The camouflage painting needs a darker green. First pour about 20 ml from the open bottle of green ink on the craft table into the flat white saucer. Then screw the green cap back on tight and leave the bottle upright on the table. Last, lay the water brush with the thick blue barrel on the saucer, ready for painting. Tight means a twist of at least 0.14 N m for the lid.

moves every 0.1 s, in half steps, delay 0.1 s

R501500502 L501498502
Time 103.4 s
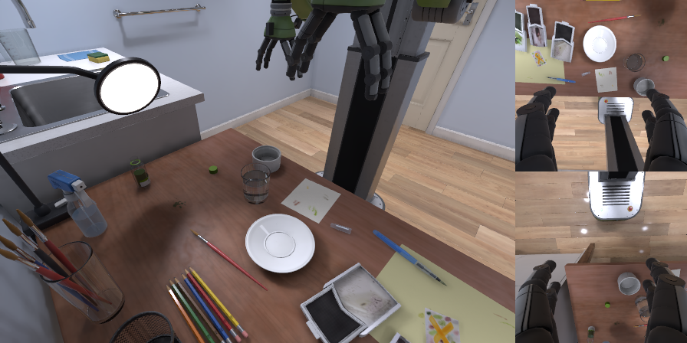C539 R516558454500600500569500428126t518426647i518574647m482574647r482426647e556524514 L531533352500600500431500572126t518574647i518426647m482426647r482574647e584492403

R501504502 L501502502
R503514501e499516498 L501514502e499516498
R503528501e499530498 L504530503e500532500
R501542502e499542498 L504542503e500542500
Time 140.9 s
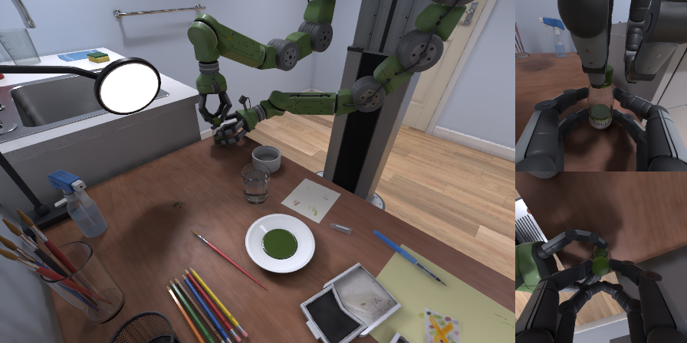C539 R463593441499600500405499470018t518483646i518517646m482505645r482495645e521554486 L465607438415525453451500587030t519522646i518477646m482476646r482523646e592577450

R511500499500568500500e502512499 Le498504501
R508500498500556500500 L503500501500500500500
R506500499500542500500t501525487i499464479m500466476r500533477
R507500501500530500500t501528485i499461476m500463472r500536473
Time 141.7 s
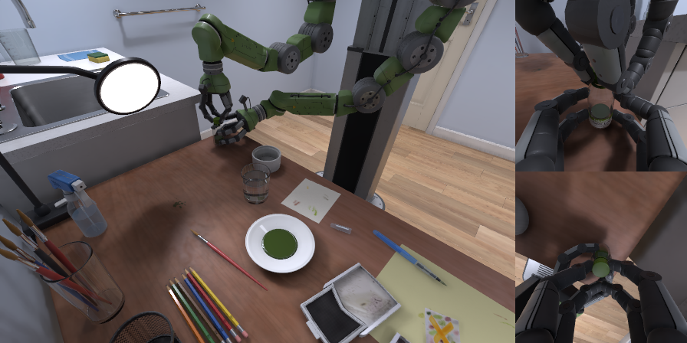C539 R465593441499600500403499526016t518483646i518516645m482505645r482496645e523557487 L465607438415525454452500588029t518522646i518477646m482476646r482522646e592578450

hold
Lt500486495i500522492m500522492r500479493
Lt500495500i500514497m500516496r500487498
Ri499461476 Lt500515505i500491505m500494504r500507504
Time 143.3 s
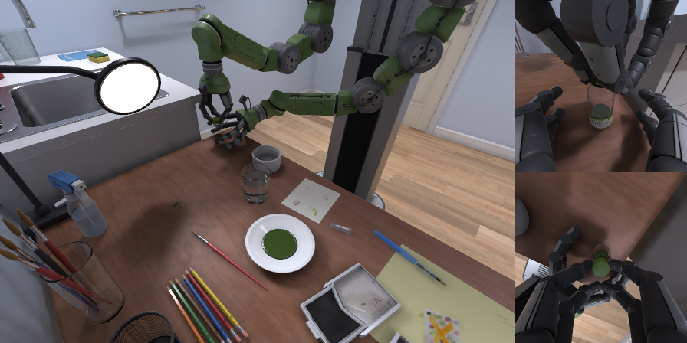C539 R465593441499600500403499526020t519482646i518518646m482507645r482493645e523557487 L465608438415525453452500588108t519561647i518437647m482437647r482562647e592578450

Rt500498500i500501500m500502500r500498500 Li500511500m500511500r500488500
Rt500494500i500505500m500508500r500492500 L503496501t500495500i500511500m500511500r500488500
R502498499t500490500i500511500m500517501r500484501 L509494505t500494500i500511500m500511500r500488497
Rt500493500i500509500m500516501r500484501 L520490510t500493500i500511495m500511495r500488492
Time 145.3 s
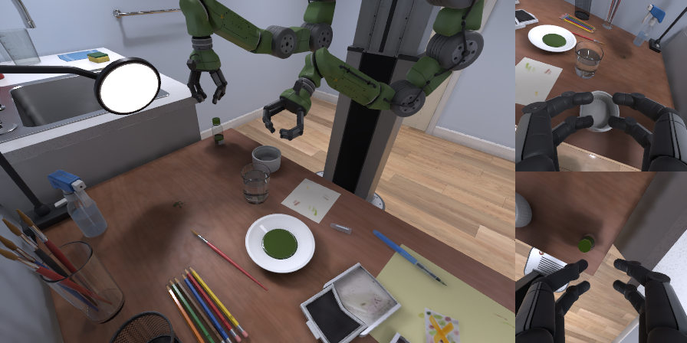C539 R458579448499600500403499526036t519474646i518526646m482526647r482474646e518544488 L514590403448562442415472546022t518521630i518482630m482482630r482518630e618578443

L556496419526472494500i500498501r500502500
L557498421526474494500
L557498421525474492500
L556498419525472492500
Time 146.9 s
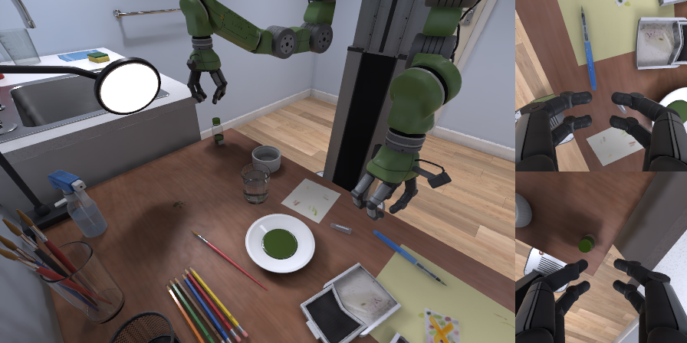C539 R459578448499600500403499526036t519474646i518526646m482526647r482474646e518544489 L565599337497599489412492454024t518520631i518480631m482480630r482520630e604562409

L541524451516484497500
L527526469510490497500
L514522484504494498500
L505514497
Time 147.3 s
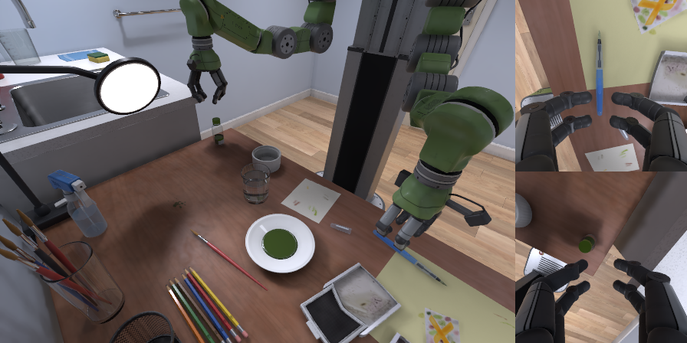C539 R459578448499600500403499526036t519474646i518526646m482526647r482474646e519544489 L573605327500600501417500444024t518520631i518480631m482480630r482520630e604558397

L501504502
hold
hold
hold
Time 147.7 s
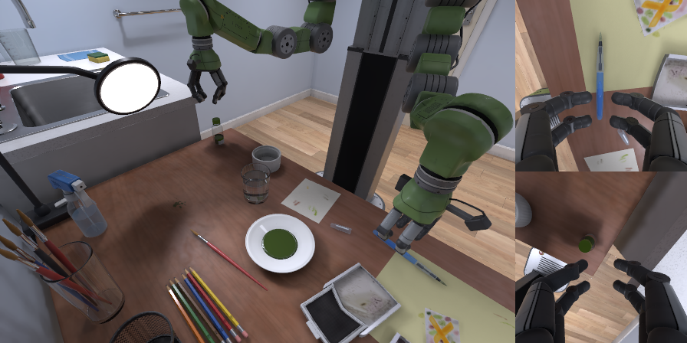C539 R459578448499600500403499526036t519474646i518526646m482526647r482474646e519544489 L573607327500600500417500444024t518520631i518480631m482480630r482520630e604558396

L501500502
hold
R500498504
hold
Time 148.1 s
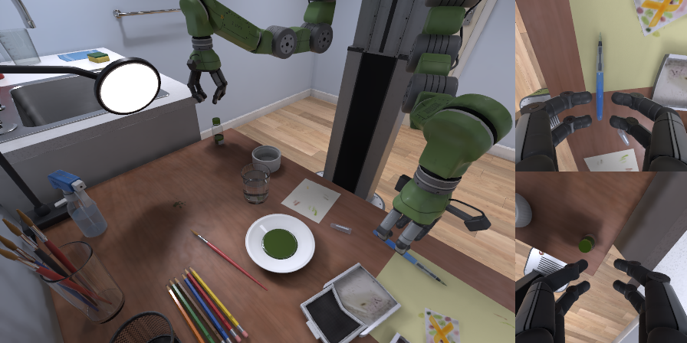C539 R459579448499600500403499526036t519474646i518526646m482526647r482474646e519544489 L573607327500600500417500444024t518520631i518480631m482480630r482520630e604558397

hold
hold
L502506504
L502518504500498500500
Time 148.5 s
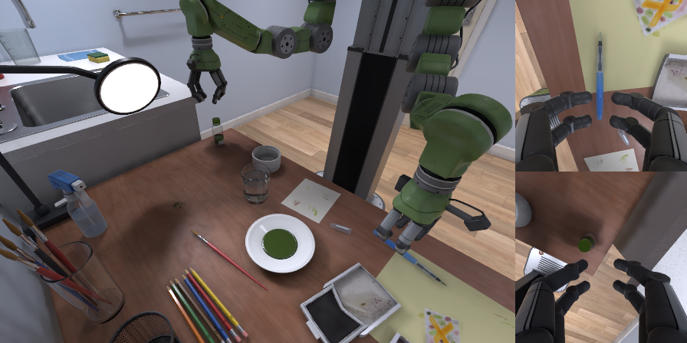C539 R458578448499600500403499526036t519474646i518526646m482526647r482474646e518544489 L573607327500600500417500444024t518520631i518480631m482480630r482520630e604558397

L503530505
L502538504
L502536504
L502526504
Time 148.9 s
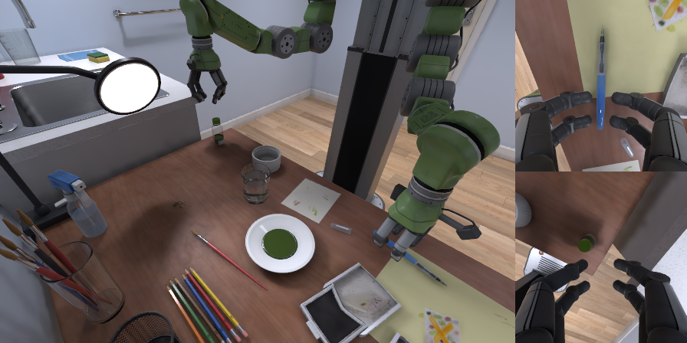C539 R458578448499600500403499526036t519474646i518526646m482526647r482474646e518544489 L573614328500600500418500443024t518520631i518480631m482480630r482520630e605561397

L502516504
L501508502
L501502502
hold
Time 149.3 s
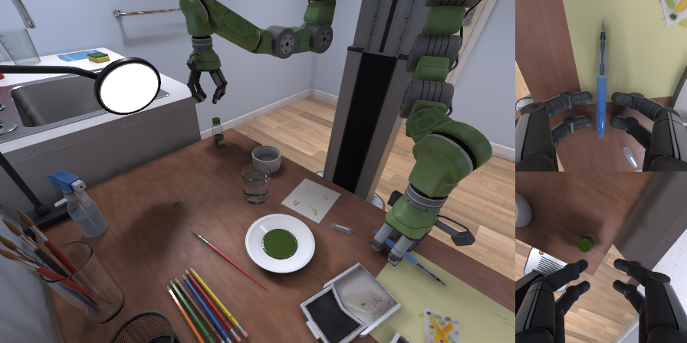C539 R458578448499600500403499526036t519474646i518526646m482526647r482474646e518544489 L573617328500600500418500443024t518520631i518480631m482480630r482520630e605563398

hold
hold
Lt500495500i500505500m500505500r500495500
hold
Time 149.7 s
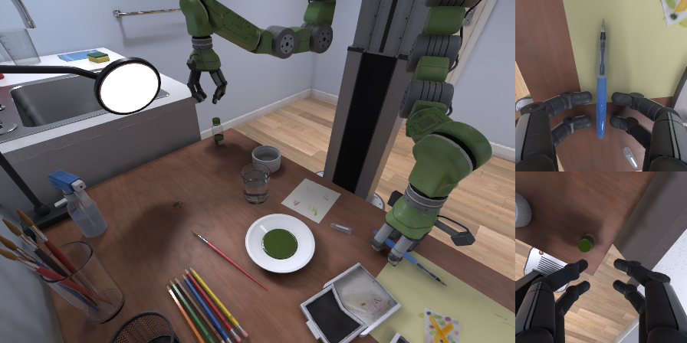C539 R458578448499600500403499526036t519474646i518526646m482526647r482474646e518544489 L573618328500600500418500443024t518520631i518480631m482480630r482520630e605563398

Lt500495500i500505500m500505500r500495500
Lt500497500i500505500m500505500r500495500
Lt500497500i500505500m500505500r500495500
Lt500497500i500505500m500505500r500495500
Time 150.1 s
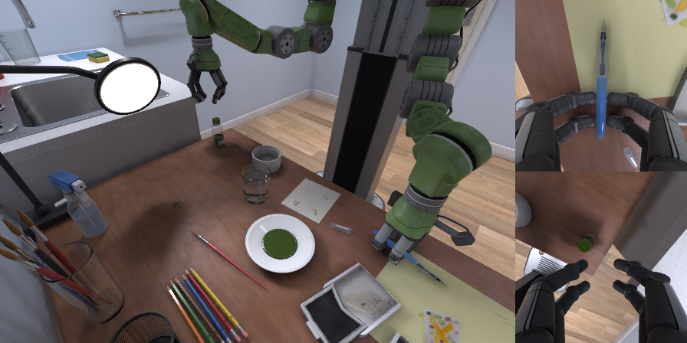C539 R458578448499600500403499526036t519474646i518526646m482526647r482474646e518544489 L573618328500600500418500443012t518514631i518487631m482486630r482514631e605563398

Lt500501499i500501499m500501499r500499499
L501500502t500499498i500504497m500504497r500496497
L501502502t500498498i500505497m500505497r500495497
hold
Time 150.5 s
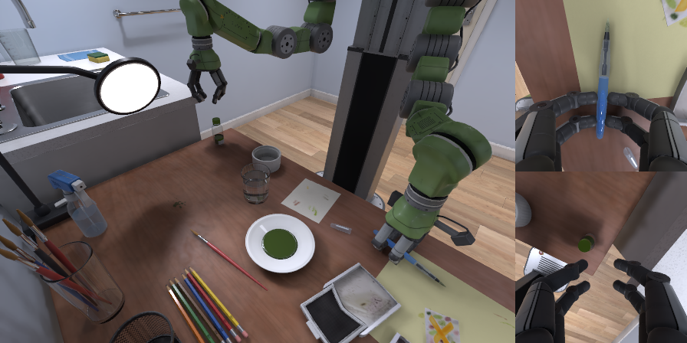C539 R458578448499600500403499526036t519474646i518526646m482526647r482474646e518544489 L573618328500600500418500443010t518514630i518488630m482488630r482513630e605563398

L501502502m500504498
Li500503498
L501502502t500497499i500505498m500505498r500494498
hold
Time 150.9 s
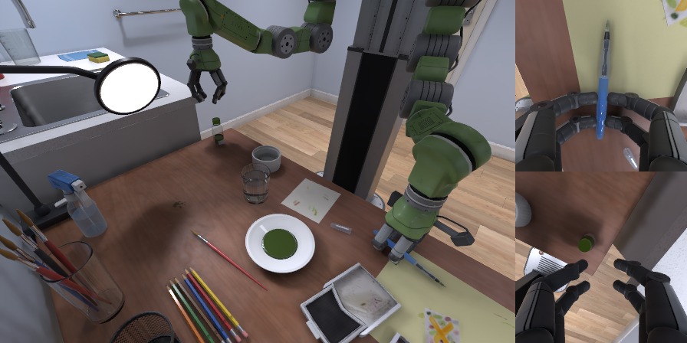C539 R458578448499600500403499526036t519474646i518526646m482526647r482474646e518544489 L573618328500600500418500443009t518514630i518489630m482488630r482512630e605563398

hold
hold
hold
L501498502
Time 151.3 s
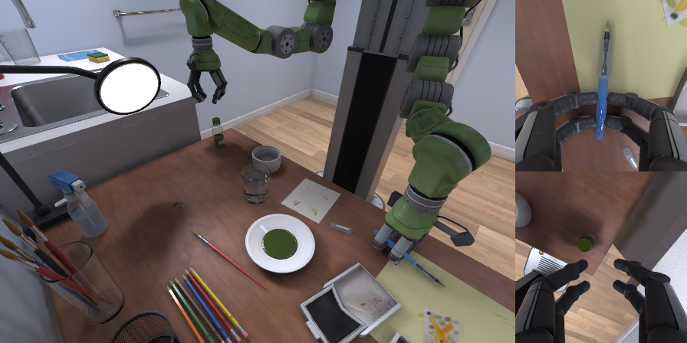C539 R458578448499600500403499526036t519474646i518526646m482526647r482474646e518544489 L573618328500600500418500443009t518514630i518489630m482488630r482512630e605563398

L497490504
L491480504500502500500
L479466503500508500500
L468458507500512500500
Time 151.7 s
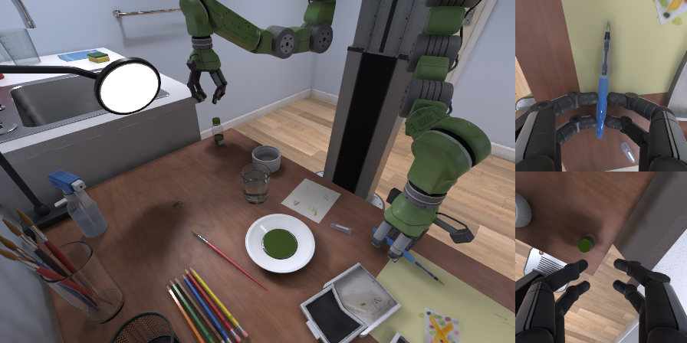C539 R458578448499600500403499526036t519474646i518526646m482526647r482474646e518544489 L572615328500600500417500444009t518514630i518489630m482488630r482512631e604562398

L455456508500518500500
L445464511502526499500
L441476511500530500500
L439488512500534500500
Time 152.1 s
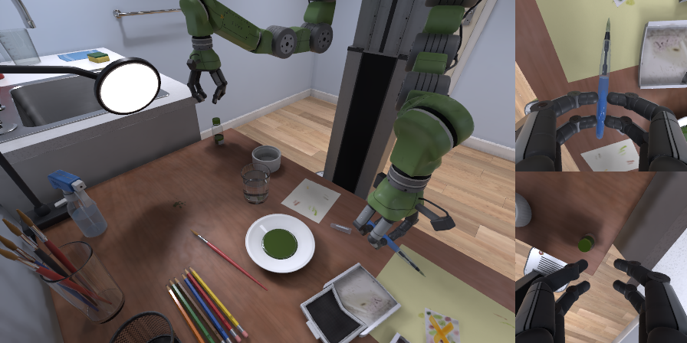C539 R458578448499600500403499526036t519474646i518526646m482526647r482474646e518544489 L563608329500600500410500456009t518514630i518489630m482488630r482512631e599557396

L439494512500536500500
L439496512501538502500
L439498512501538502500
L439498512501538502500
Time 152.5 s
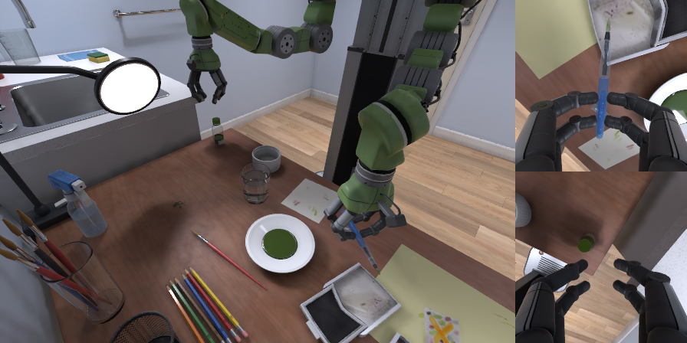C539 R458578448499600500403499526036t519474646i518526646m482526647r482474646e519544489 L550607332501600501402501481009t518514630i518489630m482488630r482512631e592553395

L437498513500538500500
L439498512500538500500
L439498512501536502500
L439498512501536502500
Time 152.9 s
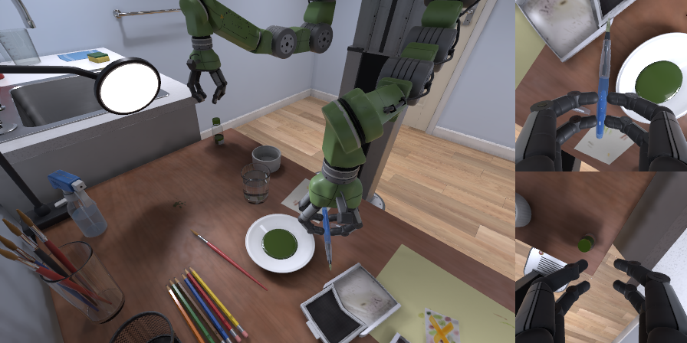C539 R458578448499600500403499526036t519474646i518526646m482526647r482474646e519544489 L534607334501600501401501513009t518514630i518489630m482488630r482512631e584548393

L439502512500534500500
L441504511498530501500
L445508511499524503500
L455510508501516502500
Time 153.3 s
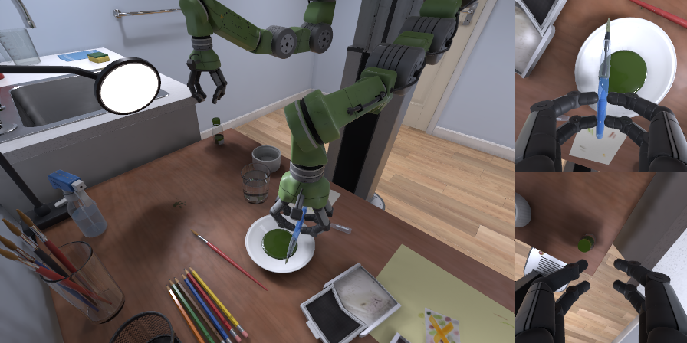C539 R458578448499600500403499526036t519474646i518526646m482526647r482474646e519544489 L521608336502600501407501536009t518514630i518489630m482488630r482512631e575541391

L470508506501510502500
L482502504499506503500
L494500505
hold
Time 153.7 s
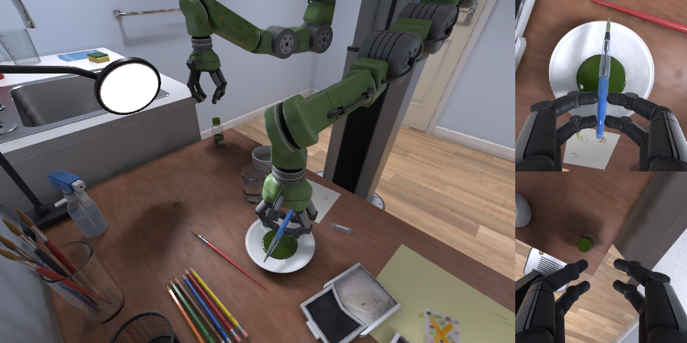C539 R458579448499600500403499526036t519474646i518526646m482526647r482474646e519544489 L514610337501600502409500542009t518514630i518489630m482488630r482512631e569534389

L504498503
hold
hold
hold
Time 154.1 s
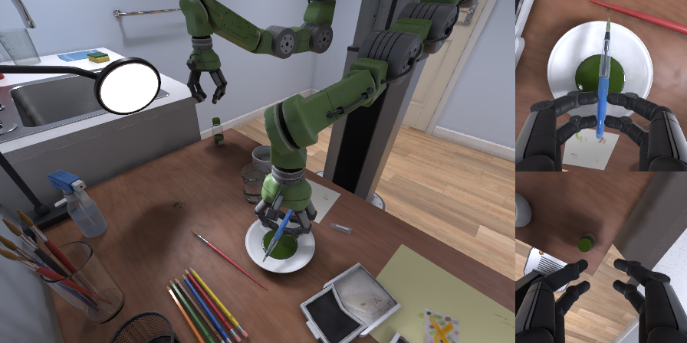C539 R458578448499600500403499526036t519474646i518526646m482526647r482474646e519544489 L514610337501600502409500542009t518514630i518489630m482488630r482512631e569534389

hold
L506496504
hold
hold
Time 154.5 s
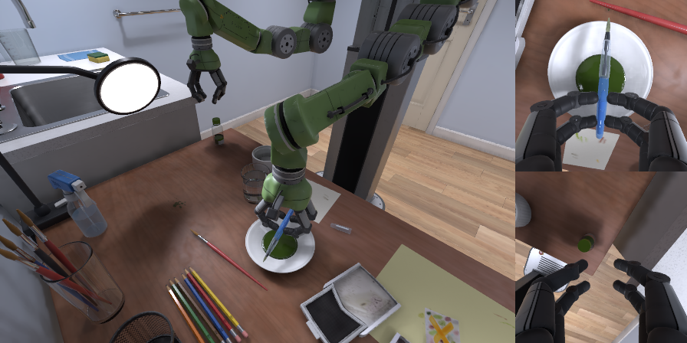C539 R458578448499600500403499526036t519474646i518526646m482526647r482474646e519544489 L514610337501600502409500542009t518514630i518489630m482488630r482512631e569535389

hold
hold
L504502505
L506506504
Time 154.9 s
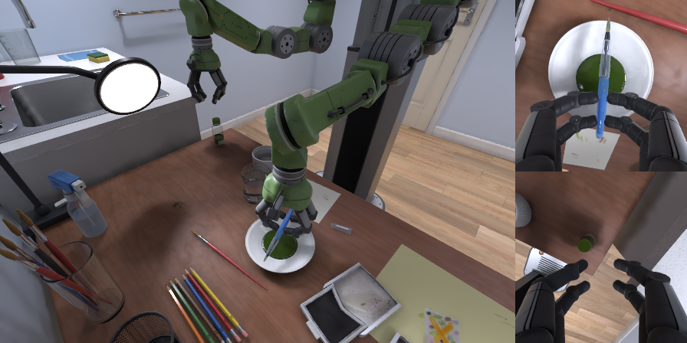C539 R458578448499600500403499526036t519474646i518526646m482526647r482474646e519544489 L514610337501600502409500542009t518514630i518489630m482488630r482512631e569535389

L506510504500502500500
L506512504
L506508504
L504502503498500501500i500504499m500504499r500496498
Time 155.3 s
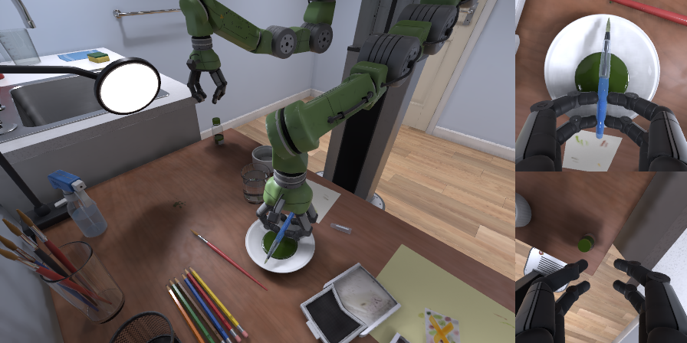C539 R458578448499600500403499526036t519474646i518526646m482526647r482474646e519544489 L515613338501600502410500543009t518514630i518489630m482488630r482512631e569536389

L504500503t500499500i500501500m500501500r500498500
Lt500501500i500499500m500499500r500501500
Lt500502500r500501500
Lt500502499i500498499m500498499r500502499
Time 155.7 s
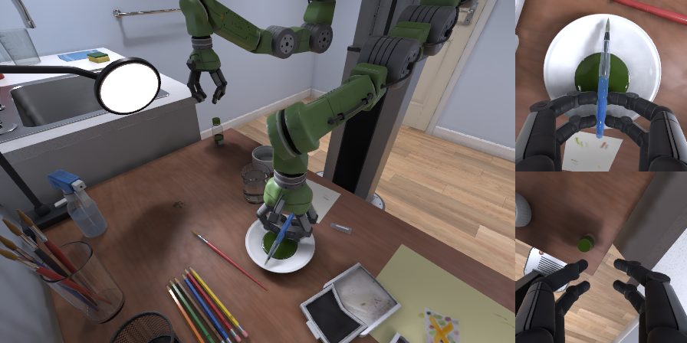C539 R458578448499600500403499526036t519474646i518526646m482526647r482474646e519544489 L515613337501600501410500543011t518515631i518488631m482487631r482513631e570537390

Lt500503500i500498500m500497500r500503500
Lt500504500i500494500m500495500r500506500
Lt500503500r500505500
Lt500501500
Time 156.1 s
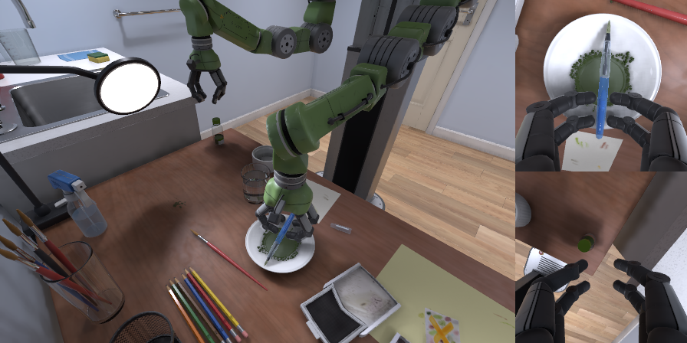C539 R458578448499600500403499526036t519474646i518526646m482526647r482474646e519544489 L515613337501600501410500543016t518518630i518486630m482484630r482516631e570537390

Li500498500
hold
hold
hold
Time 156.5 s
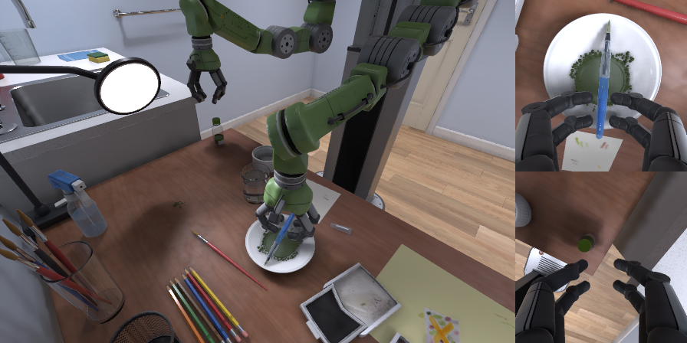C539 R458578448499600500403499526036t519474646i518526646m482526647r482474646e519544489 L515613337501600501410500543021t518519630i518482630m482481630r482519631e570537390

L504494503
L504488503
L504476503
L507464501
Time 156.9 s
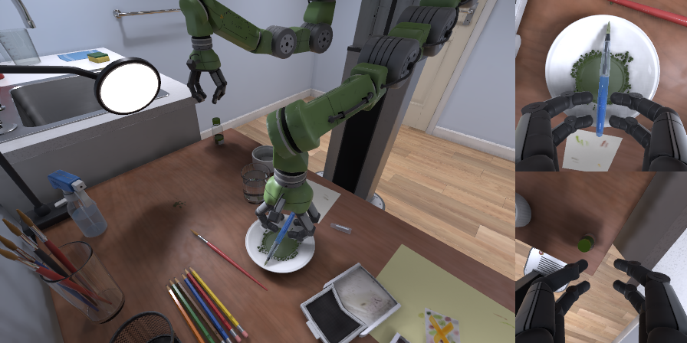C539 R458578448499600500403499526036t519474646i518526646m482526647r482474646e519544489 L515612337501600501410500543021t518519630i518481630m482481630r482519631e570537390

L517452498
L530446497t500502500i500497500m500497500r500502500
L548444494t500508501i500491500m500492500r500508500
L568446489t500509501i500491500m500491500r500508500
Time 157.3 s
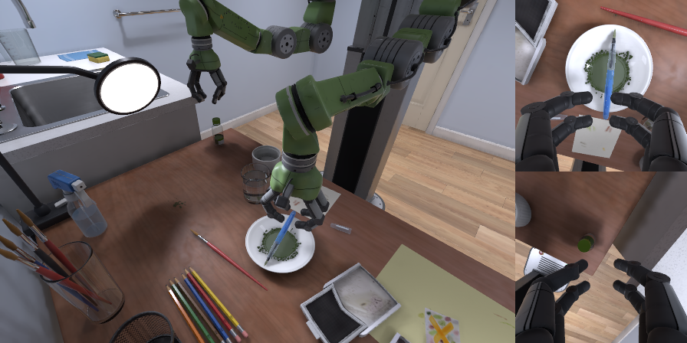C539 R458579448499600500403499526036t519474646i518526646m482526647r482474646e519544489 L518603337501600501410500543022t518519630i518481630m482481630r482520631e573538391

L580452486
L580460486t500503500
L562470490t500501499
L541480493
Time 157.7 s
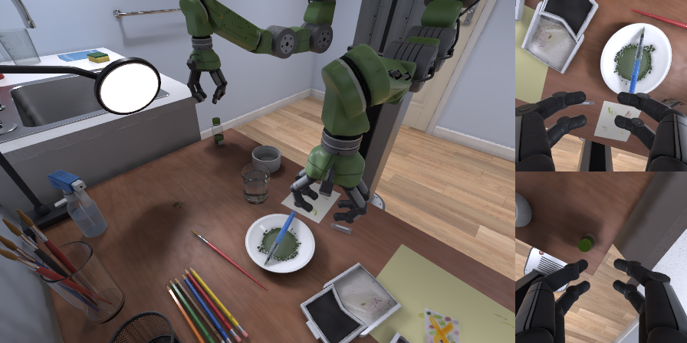C539 R458578448499600500403499526036t519474646i518526646m482526647r482474646e519544489 L535592334500600501410500543040t518528631i518472631m482472630r482527631e582540392

L521490497
hold
L503498501
hold
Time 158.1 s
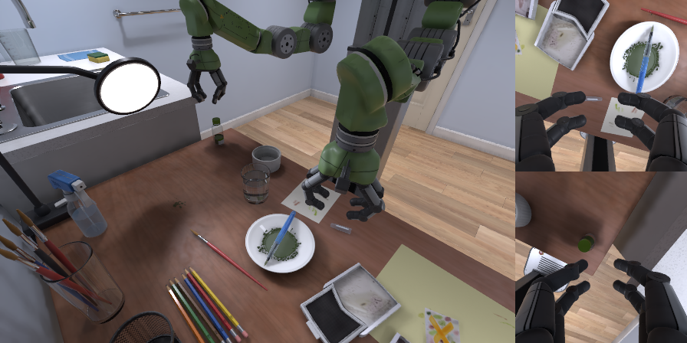C539 R458578448499600500403499526036t519474646i518526646m482526647r482474646e518544489 L538590333501600501410500543040t518528630i518472631m482472630r482527631e585540392

hold
hold
hold
hold
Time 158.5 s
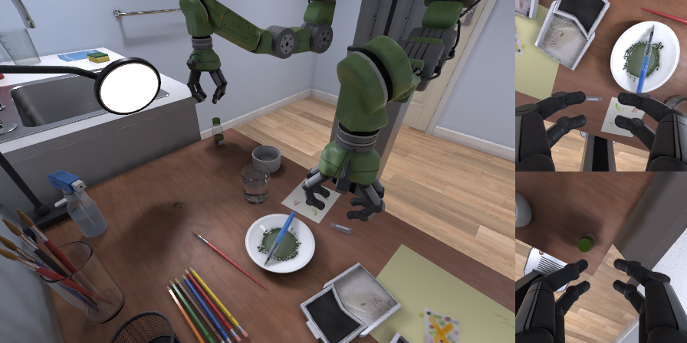C539 R458578448499600500403499526036t519474646i518526646m482526647r482474646e519544489 L538590333501600501410500543040t518528630i518472631m482472630r482527631e585540392

hold
hold
hold
hold
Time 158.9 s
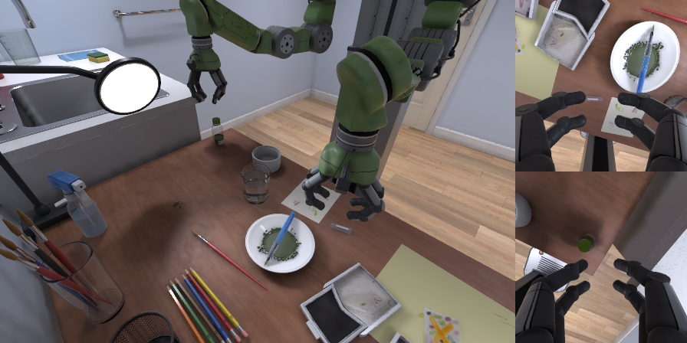C539 R458578448499600500403499526036t519474646i518526646m482526647r482474646e519544489 L538590333501600501410500543040t518528630i518472631m482472630r482527631e585540392

hold
hold
hold
hold
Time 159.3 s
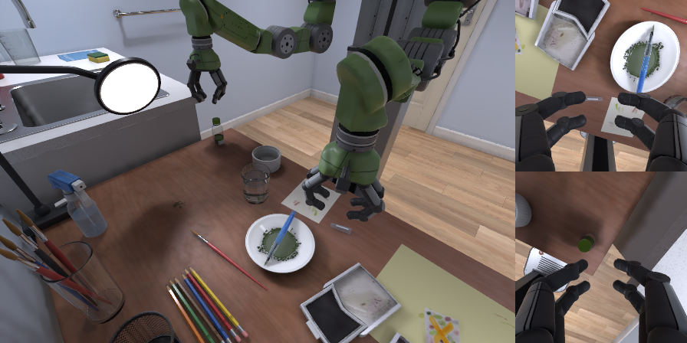C539 R458578448499600500403499526036t519474646i518526646m482526647r482474646e519544489 L538590333501600501410500543040t518528630i518472631m482472630r482527631e585540392

done
